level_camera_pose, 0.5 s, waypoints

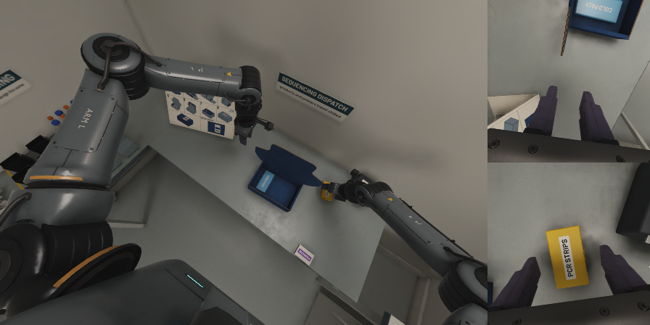R 447 805 192, 9 95 29, 96 0 -29, 82. L 10 612 369, 0 100 0, -51 0 -86, 32. Base. Camera 1665, 0 92 39, 100 0 0
R612701298509595529596500471082 L502653342500600500449500414032 B500500500

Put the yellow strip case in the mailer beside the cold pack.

R611712298509595529596500471074
